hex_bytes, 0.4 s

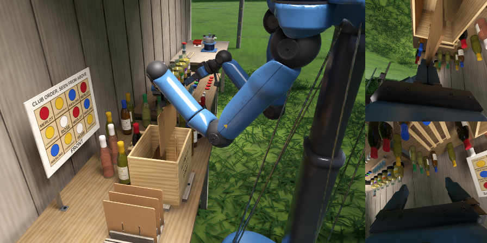R 47 468 1334, -61 63 49, -62 0 -78, 94. L -65 468 1074, 15 78 61, -98 2 21, 6. Base. Camera 922, -1 47 88, 100 2 0

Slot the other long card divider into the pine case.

8008008008008008000008A07FB88E7F581680BFFD800800800
